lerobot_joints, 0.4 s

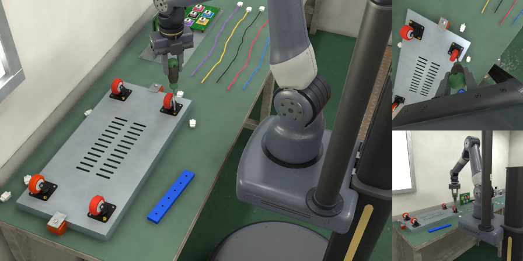R joints 11 24 98 0 58 -145, 442 -76 177, 0 0 -100, -73 -69 0, 31. Torso joints 582. Base. Camera -57 944 1049, 27 -66 -70, -92 -39 0
{"j1.pos": 11.4, "j2.pos": 23.7, "j3.pos": 98.0, "j4.pos": 0.2, "j5.pos": 58.1, "j6.pos": -145.0, "grip.pos": 28, "t1.pos": 582.4, "forward.pos": 0.0, "left.pos": 0.0, "turn_left.pos": 0.0}

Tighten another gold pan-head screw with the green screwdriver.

{"j1.pos": 11.4, "j2.pos": 23.5, "j3.pos": 98.3, "j4.pos": 0.1, "j5.pos": 57.9, "j6.pos": -91.5, "grip.pos": 19, "t1.pos": 582.2, "forward.pos": 0.0, "left.pos": 0.0, "turn_left.pos": 0.0}
